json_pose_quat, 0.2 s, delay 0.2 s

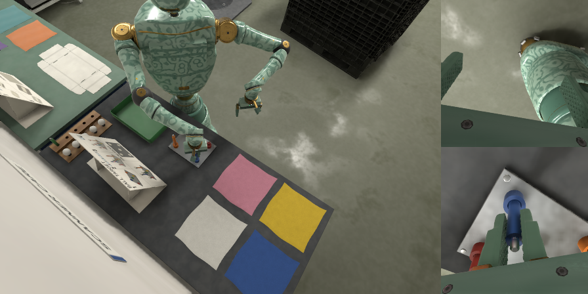R 536 19 82, -1 -1 -100, 1 -100 1, 15. L 320 340 100, 0 0 -100, 0 -100 0, 110. Base. Camera 1107 8 1227, -46 11 -88, 16 99 4
{"right": {"position": [0.536, 0.019, 0.082], "rotation": [0.005, 1.000, 0.003, -0.005], "gripper": 0.015}, "left": {"position": [0.320, 0.340, 0.100], "rotation": [0.000, -1.000, 0.000, 0.000], "gripper": 0.110}, "base": [0.000, 0.000, 0.000]}

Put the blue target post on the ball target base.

{"right": {"position": [0.537, 0.018, 0.080], "rotation": [0.005, 1.000, 0.003, -0.006], "gripper": 0.046}, "left": {"position": [0.322, 0.340, 0.100]}}
